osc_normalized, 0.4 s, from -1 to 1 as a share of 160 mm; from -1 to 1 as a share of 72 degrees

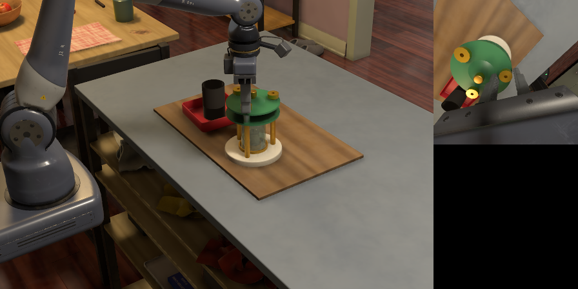R 496 -163 165, 0 0 -100, -58 -81 0, 32. Base. Camera -214 -1224 842, 44 73 -52, 85 -53 -4

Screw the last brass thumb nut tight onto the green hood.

[0.004, -0.003, -0.001, 0.001, -0.001, 0.671, 0.41, 0.000, 0.000, 0.000]
